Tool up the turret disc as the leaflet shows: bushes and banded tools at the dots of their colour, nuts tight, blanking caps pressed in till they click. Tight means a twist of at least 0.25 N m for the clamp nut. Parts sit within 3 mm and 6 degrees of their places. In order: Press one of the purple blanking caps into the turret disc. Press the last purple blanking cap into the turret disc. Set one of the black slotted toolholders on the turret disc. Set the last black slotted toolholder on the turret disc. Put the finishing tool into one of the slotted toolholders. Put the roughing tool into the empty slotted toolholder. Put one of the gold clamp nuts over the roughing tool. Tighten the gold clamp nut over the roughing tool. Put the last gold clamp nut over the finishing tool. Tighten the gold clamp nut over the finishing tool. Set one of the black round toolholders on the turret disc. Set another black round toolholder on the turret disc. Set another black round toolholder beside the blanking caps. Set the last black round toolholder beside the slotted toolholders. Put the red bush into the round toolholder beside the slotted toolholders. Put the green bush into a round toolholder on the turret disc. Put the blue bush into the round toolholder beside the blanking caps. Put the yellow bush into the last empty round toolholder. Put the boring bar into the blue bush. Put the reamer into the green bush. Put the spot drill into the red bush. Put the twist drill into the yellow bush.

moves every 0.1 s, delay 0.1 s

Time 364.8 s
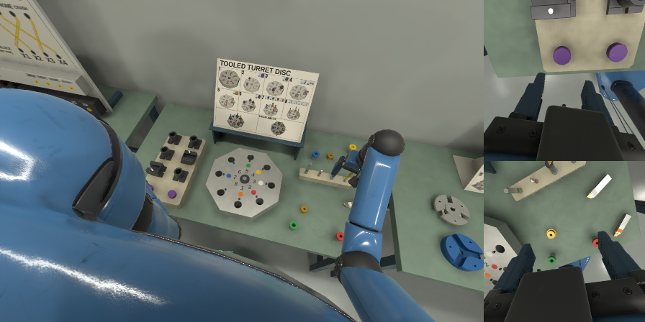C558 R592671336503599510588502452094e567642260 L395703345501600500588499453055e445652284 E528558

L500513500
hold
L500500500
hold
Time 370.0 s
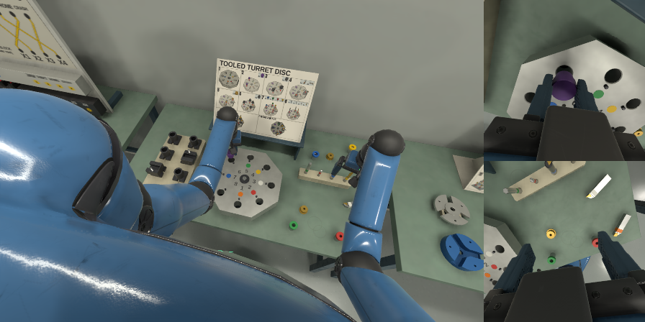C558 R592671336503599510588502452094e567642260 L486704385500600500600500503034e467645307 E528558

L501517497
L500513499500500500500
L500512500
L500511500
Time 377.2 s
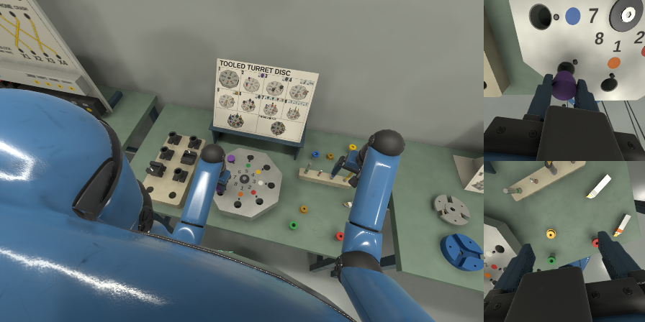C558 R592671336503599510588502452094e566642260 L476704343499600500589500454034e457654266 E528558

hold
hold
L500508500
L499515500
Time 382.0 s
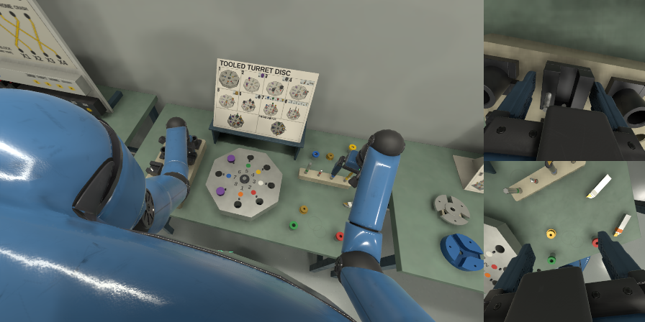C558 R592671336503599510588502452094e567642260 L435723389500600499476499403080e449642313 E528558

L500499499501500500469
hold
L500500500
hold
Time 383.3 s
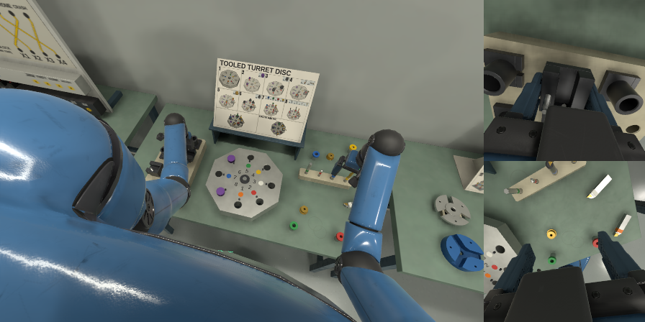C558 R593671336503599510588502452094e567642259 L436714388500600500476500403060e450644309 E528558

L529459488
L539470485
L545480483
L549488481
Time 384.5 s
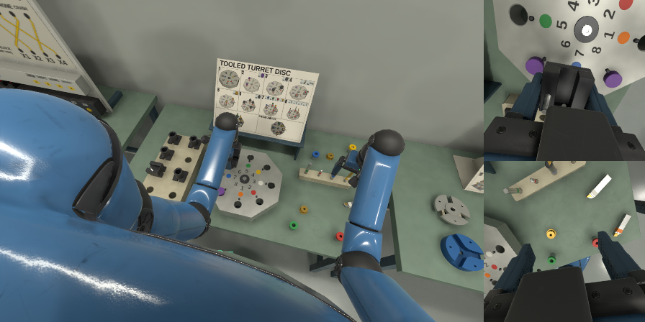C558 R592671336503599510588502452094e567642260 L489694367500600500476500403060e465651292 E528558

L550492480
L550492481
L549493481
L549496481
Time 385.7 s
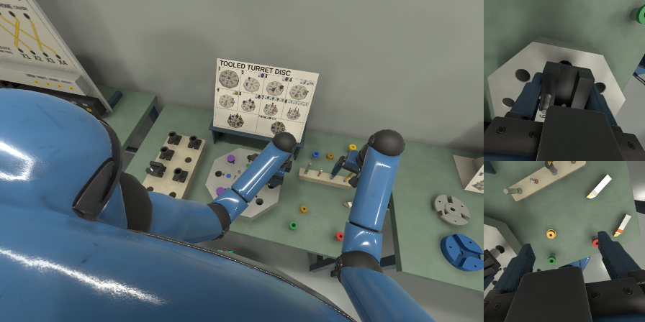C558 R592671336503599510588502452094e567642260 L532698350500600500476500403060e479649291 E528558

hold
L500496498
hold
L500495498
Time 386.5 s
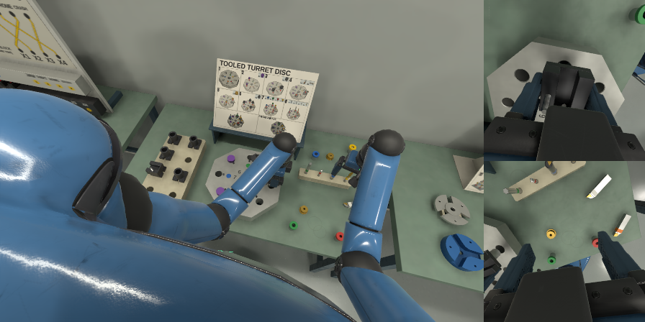C558 R592671336503599510588502452094e567642260 L532698350500600500476500403060e479649291 E528558

L500508500
L500511499500500501500
L500509499
L500508499
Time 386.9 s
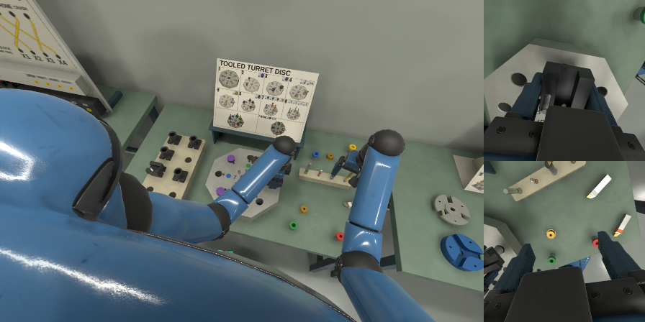C558 R592671336503599510588502452094e567642260 L533703350499600500476500403060e479649291 E528558

L500511499
L499515499
L500514499
L500512499
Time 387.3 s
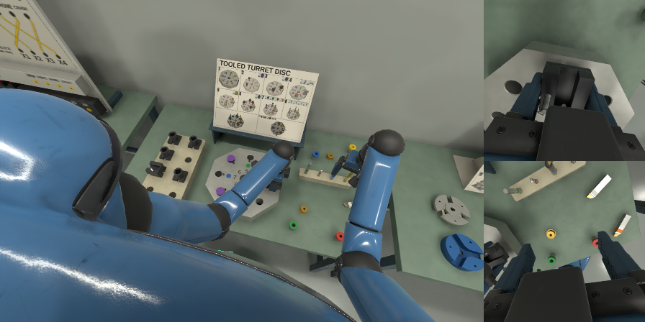C558 R592671336503599510588502452094e566642260 L533710350499600500476500403060e478649291 E528558

L500509499
L500504499
L500500499
hold
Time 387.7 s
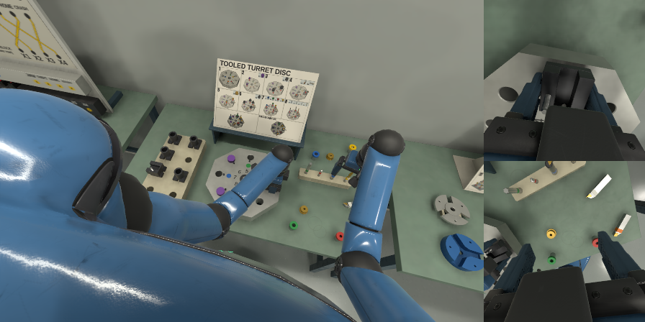C558 R593671336503599510588502452094e567642260 L533714350500600500476500403060e479649292 E528558

hold
L500503499501500500514
L500502499
hold
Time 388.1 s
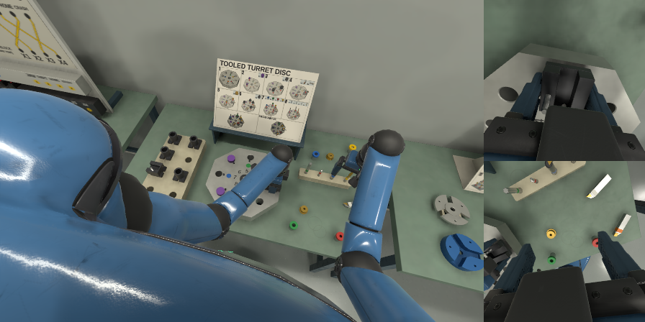C558 R592671336503599510588502452094e567642260 L533714350500600500476500403060e479649292 E528558

L500501499
hold
L500498499
L499486500
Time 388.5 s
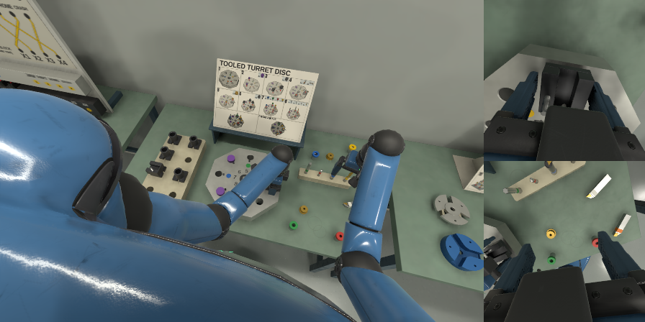C558 R592671336503599510588502452094e566642260 L533714350500600500476500403074e478649291 E528558

L499473500
L499465500
L497463500
L483467503
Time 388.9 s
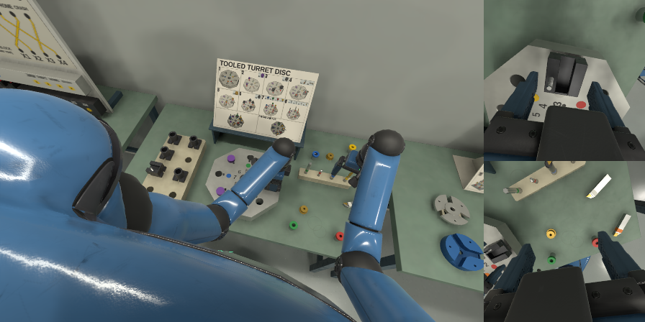C558 R592671336503599510588502452094e567642260 L533702350500600501476501403074e478649291 E528558

L466475506
L452488508
L443498509
L439503510
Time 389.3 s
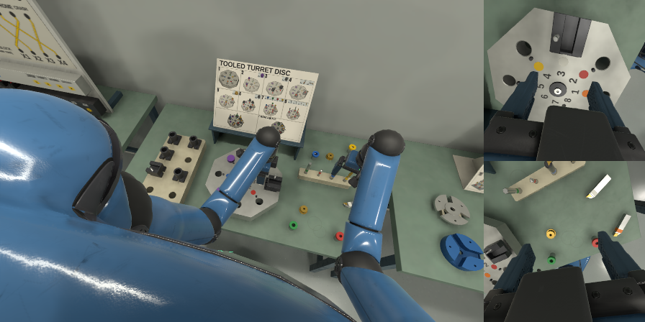C558 R592671336503599510588502452094e566642260 L516693353500600501476501403074e472651289 E528558

L440505510499500501503
L441506509
L441506510
L440506510
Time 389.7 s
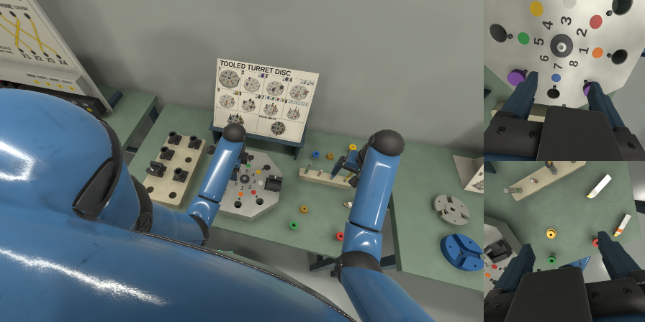C558 R592671336503599510588502452094e567642260 L490695358500600500476500403077e464653285 E528558

L440506510
L440506509
L440506510
L440506510
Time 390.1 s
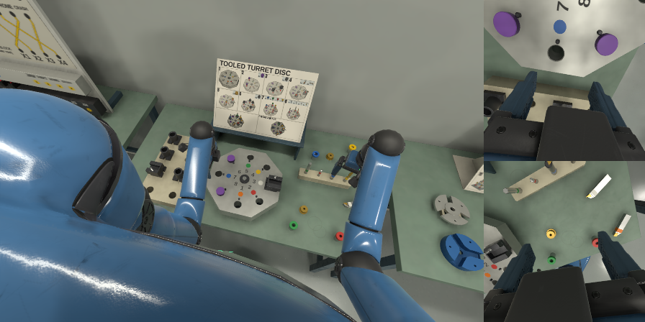C558 R592671336503599510588502452094e567642260 L464697362500600500476500403077e459653283 E528558

L440506510500501500500
L440506510
L440505510500500501503
L440505510
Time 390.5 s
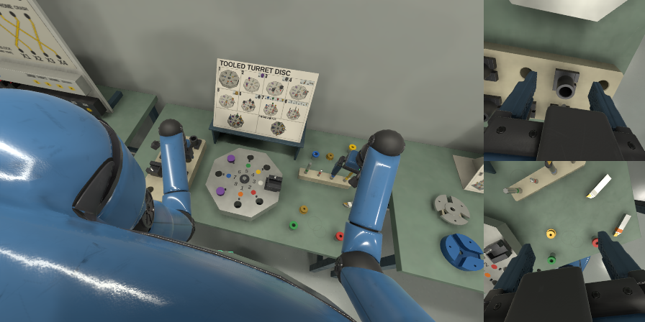C558 R592671336503599510588502452094e567642260 L437700366501600500475500403077e454652288 E528558

L441506510
L442505510
L445505510
L456504508
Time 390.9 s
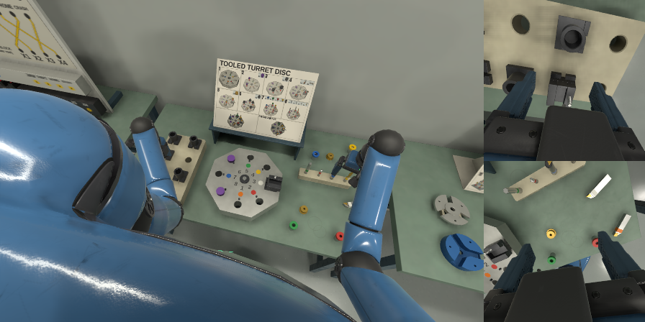C558 R592671336503599510588502452094e567642260 L415702370500600500475500403080e445649297 E528558

L469502505
L484501502
L496500500
hold
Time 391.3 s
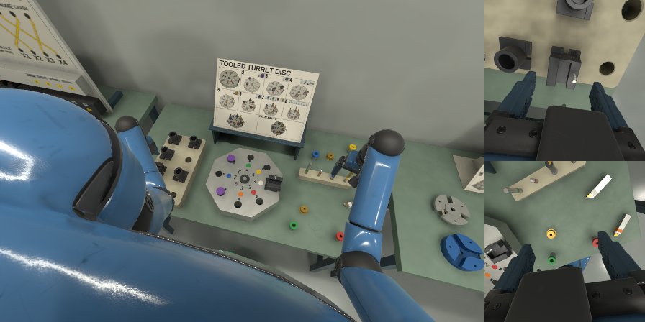C558 R593671336503599510588502452094e567642260 L401704373500600500475500403080e439646303 E528558

hold
hold
hold
L499500501
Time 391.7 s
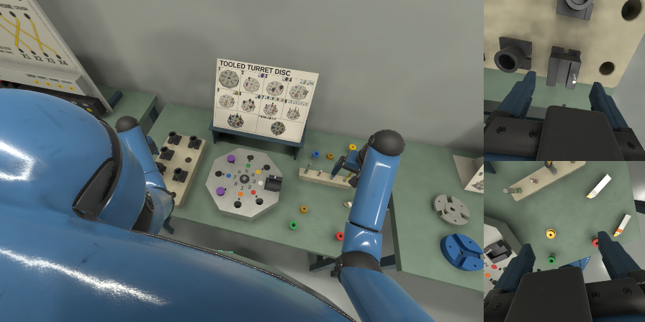C558 R592671336503599510588502452094e567642260 L400703373500600500475500403080e439646303 E528558

L499500501
hold
L500500500
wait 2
L500512500
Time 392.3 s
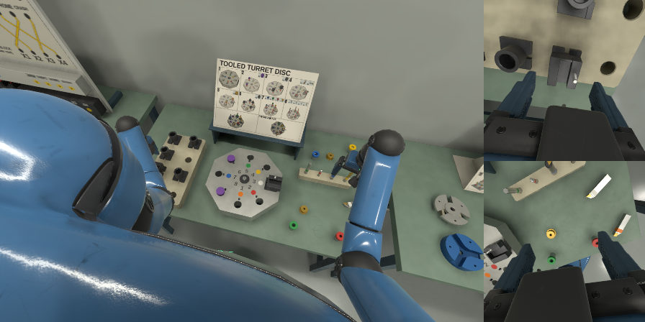C558 R592671336503599510588502452094e567642260 L400704373500600500475500403080e439646303 E528558

L499526500
L500533500
L500534500501500500500
L500529500
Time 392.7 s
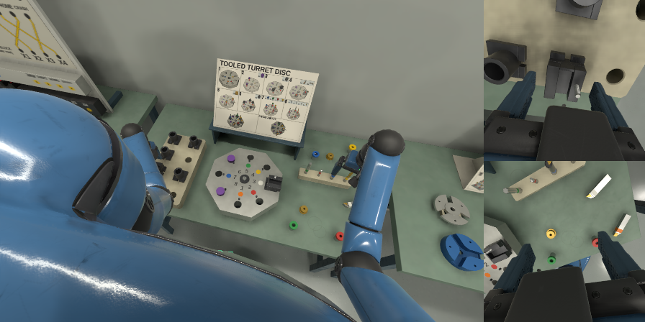C558 R592671336503599510588502452094e567642260 L400715373500600500475500403080e438645304 E528558

L499520500
L500509500
hold
hold
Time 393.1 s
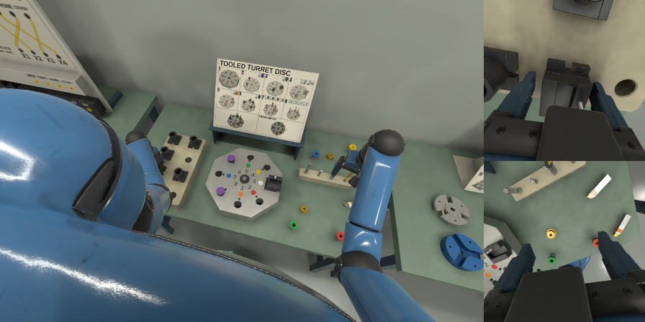C558 R592671336503599510588502452094e567642260 L400723373500600500475500403080e437644305 E528558

L500500500500500500469
hold
hold
hold
hold
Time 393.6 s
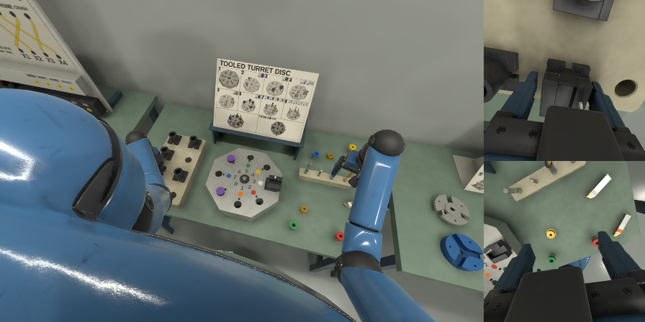C558 R592671336503599510588502452094e567642260 L400723373500600500475500403068e437644305 E528558

hold
hold
hold
L500485500
L500470500
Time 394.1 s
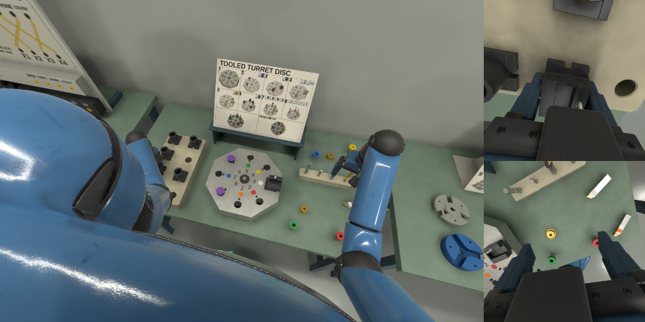C558 R592671336503599510588502452094e567642260 L400722373500600500475500403060e438644305 E528558

L500457501
L502448499500499500500
L510445495500495500500
L519448491501491501500
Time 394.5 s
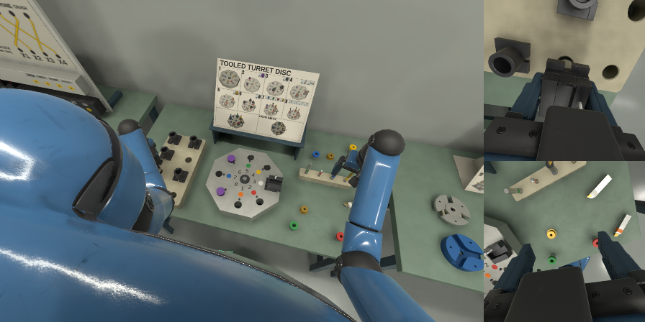C558 R593671336503599510588502452094e567642260 L401705372500600500477500403060e439646302 E528558

L531460485501487500500
L541472480500482500500
L547484477500479500500
L549491476500478500500
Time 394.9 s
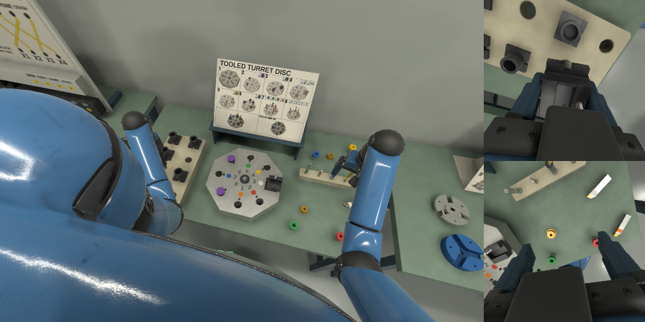C558 R593671336503599510588502452094e567642260 L416691365499600500500500400060e446650295 E528558

L550495476500478500500
L550497476500478500500
L549497476501478499500
L549497476503478499500
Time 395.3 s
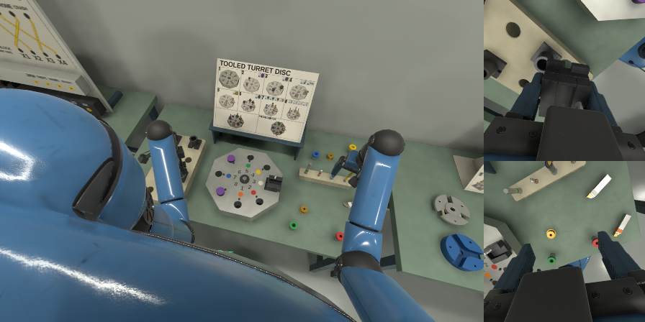C558 R592671336503599510588502452094e567642260 L435690356499600500529500404060e454653281 E528558

L549497476502478500500
L550497475501478499500
L550496476499478499500
L549497475498477499500
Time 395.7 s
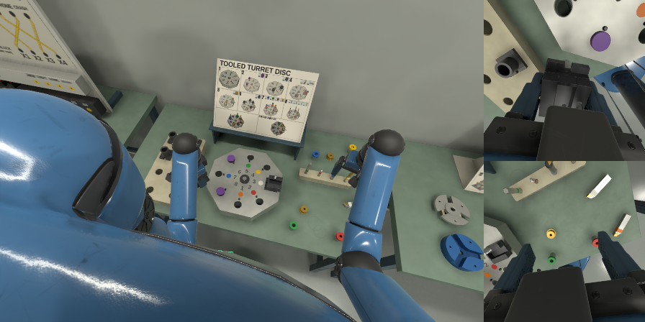C558 R592671336503599510588502452094e567642260 L459691344499600502563502422060e458654267 E528558

L549498476498477499500
L549498476499477499500
L549500476500477499500
L546504477500477499500
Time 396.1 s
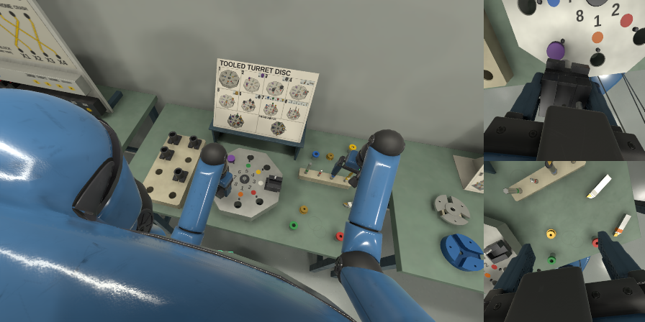C558 R592671336503599510588502452094e567642260 L481692334499600500586501449060e455654262 E528558

L535510482500479500500
L522512489500483500500
L510507495500491499500
L503499499
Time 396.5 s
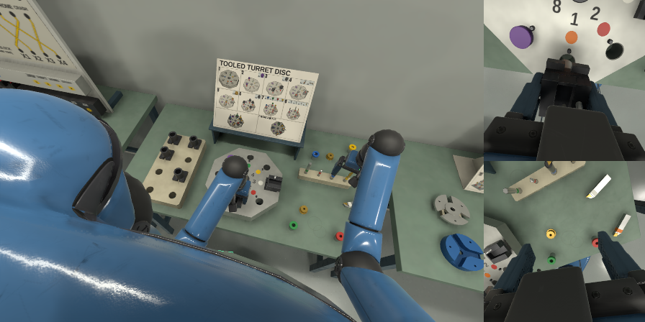C558 R592671336503599510588502452094e566642260 L494698327499600499597501474060e452654261 E528558

hold
hold
hold
L501496499
L501496499
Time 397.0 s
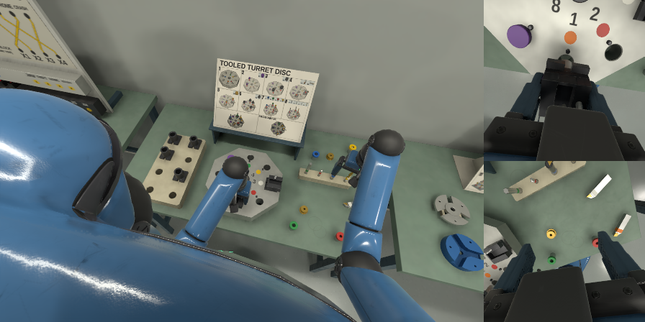C558 R592671336503599510588502452094e567642260 L494698327500600499597500475060e453654261 E528558

L501496498
hold
L500496499
hold
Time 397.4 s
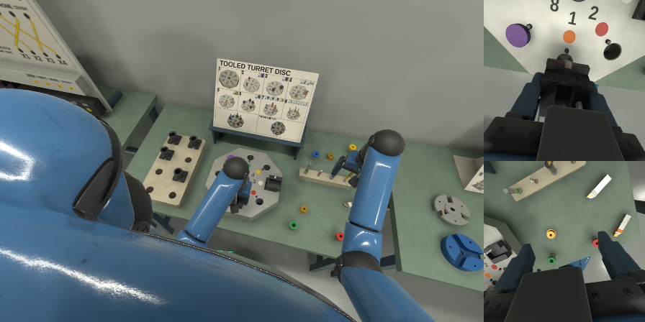C558 R592671336503599510588502452094e567642260 L495698327500600499597500475060e452654261 E528558

hold
L500504500501499500500
L500511500
L499511499
L500508499
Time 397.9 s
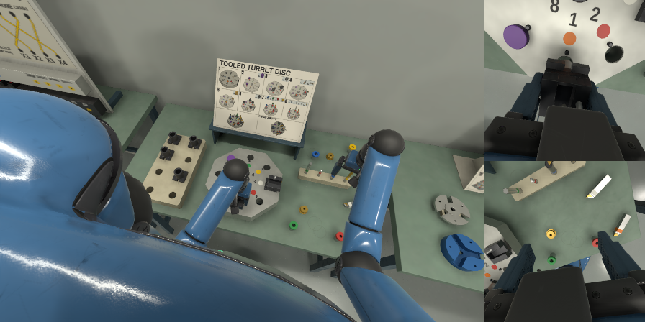C558 R592671336503599510588502452094e567642260 L495701327500600500597500476060e452654260 E528558

L500510499
L500514499
L500515499
L500514499
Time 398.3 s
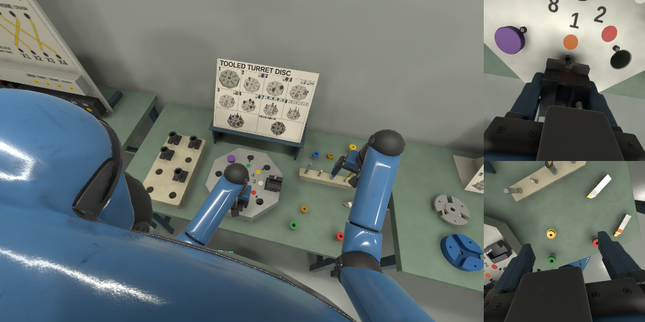C558 R592671336503599510588502452094e567642260 L495707327499600500597501476060e452654260 E528558

L500511499
L500507499
L500502499
hold
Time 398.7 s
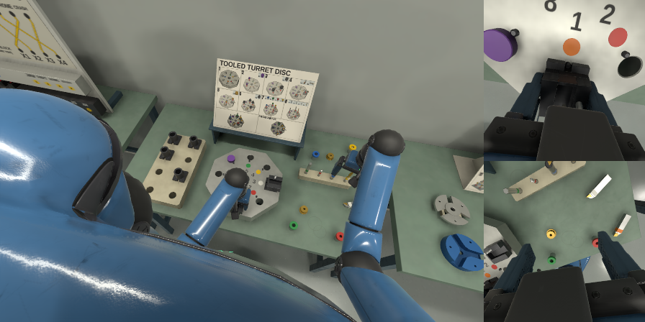C558 R592671336503599510588502452094e567642260 L494714327500600500597500476060e452654259 E528558

hold
hold
L500502499500500500514
hold
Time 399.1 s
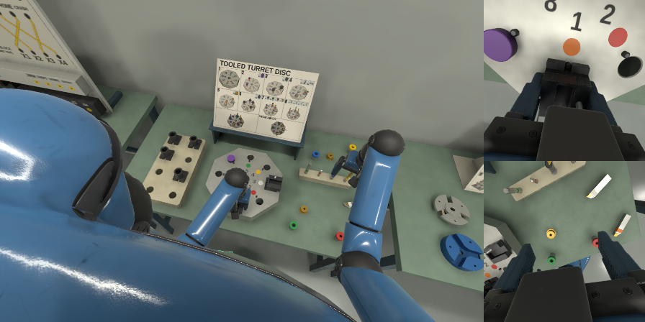C558 R592671336503599510588502452094e567642260 L494714327500600500597500476060e452654260 E528558

L500501499
hold
L500500499
L500497499
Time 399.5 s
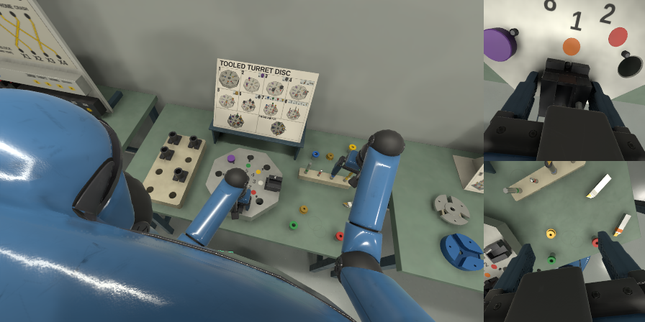C558 R592671336503599510588502452094e567642260 L495714327500600500597500476074e452654260 E528558

L500486500
L500474500
L500466500
L499463500
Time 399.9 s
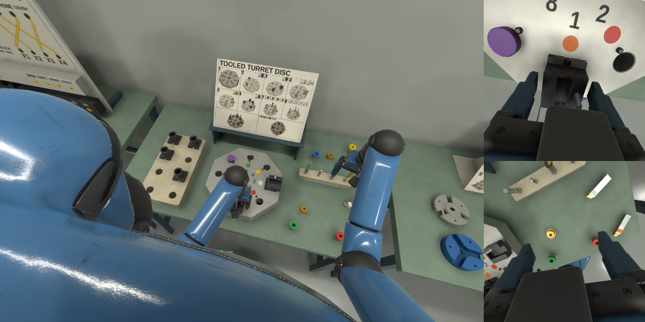C558 R592671336503599510588502452094e567642260 L495708327500600500597500476074e452654260 E528558

L491461503501500500500
L481462508502500499500
L466476513
L452491518
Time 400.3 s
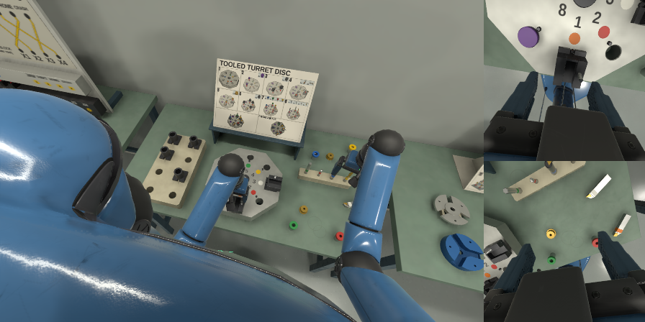C558 R592671336503599510588502452094e566642260 L490691329501600502597500476074e452654260 E528558

L445503519499500501500
L445510519498500502500
L446513519
L446512520
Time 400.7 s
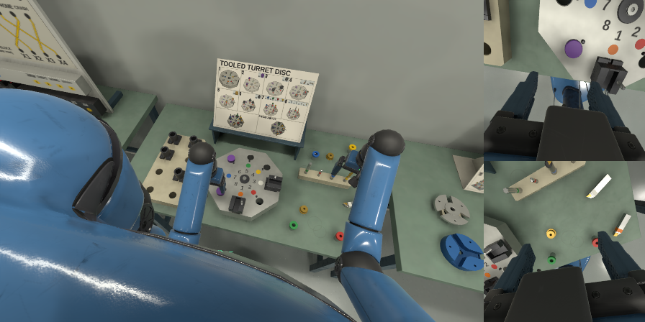C558 R592671336503599510588502452094e567642260 L468691337501600501597499476074e456654261 E528558

L445512520
L445513520
L447513519
L450511518
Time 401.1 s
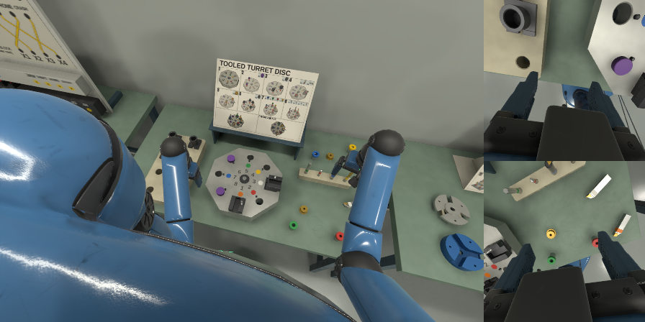C558 R592671336503599510588502452094e567642260 L444696346501600500597499476074e457654269 E528558

L460509515
L473506510
L486503505
hold
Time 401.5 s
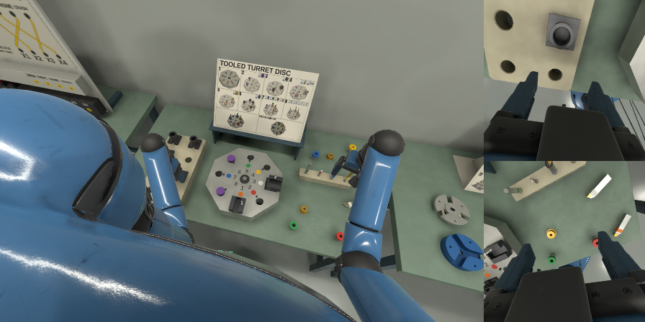C558 R593671336503599510588502452094e567642260 L427700352500600500597500476074e454654277 E528558

hold
hold
hold
hold
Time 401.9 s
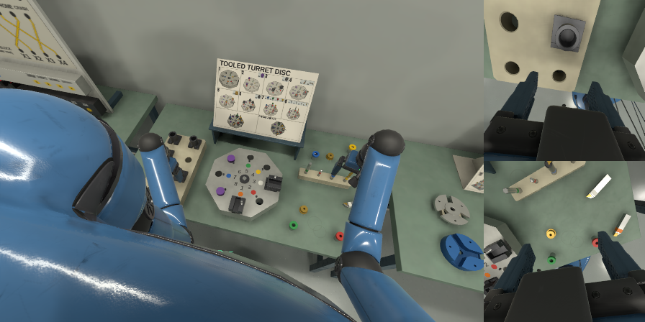C558 R592671336503599510588502452094e567642260 L426701352500600501597500476074e454654278 E528558

L499501500
L499501501
hold
hold
